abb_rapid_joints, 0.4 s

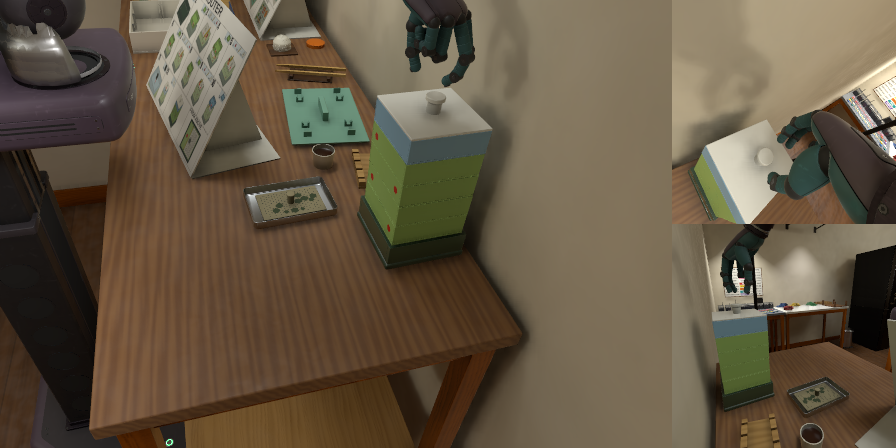R joints -16 30 -44 92 -8 33 45, 583 -221 321, 3 -5 -100, 54 -84 6, 43, tips 15 18 124, 24 75 125, 6 76 125, -10 41 64, -21 39 59. Torso joints 844. Base. Camera 247 -830 625, 24 70 -67, 96 -27 6
MoveAbsJ [-16.2,30.4,-43.8,92.1,-7.6,32.7,45.3], vmax, fine, tool0;
g_MoveTo 42.7;
Set_thumb [15.1,17.9,124.1];
Set_index [23.8,75.5,125.2];
Set_middle [6.3,75.6,125.2];
Set_ring [-9.7,41.0,64.1];
Set_little [-21.2,39.3,58.8];
Set_torso [844.1];
Set_base [0.0,0.0,0.0];

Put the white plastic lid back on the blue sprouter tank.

MoveAbsJ [-34.3,15.3,-55.9,106.1,-21.3,35.4,54.4], vmax, fine, tool0;
Set_thumb [15.0,18.0,124.1];
Set_middle [6.4,75.9,125.1];
Set_ring [-9.7,41.0,66.1];
Set_little [-20.8,39.1,59.2];
